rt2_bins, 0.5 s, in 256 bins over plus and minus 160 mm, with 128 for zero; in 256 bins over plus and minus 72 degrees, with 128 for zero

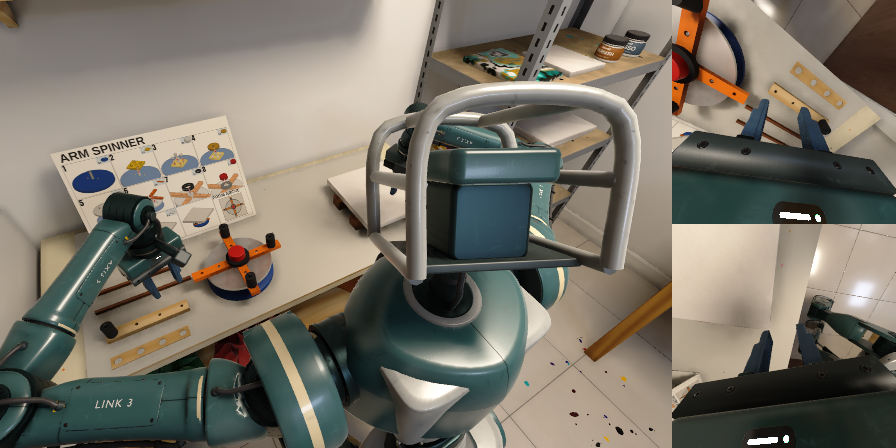R 390 -257 189, -1 0 -100, -92 -38 1, 34. L 414 337 145, 0 0 -100, -40 92 0, 42. Base. Camera -115 267 771, 59 -38 -71, -50 -87 5

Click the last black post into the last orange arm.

0 128 128 128 128 128 128 175 143 216 122 128 128 138 159 128 128 128
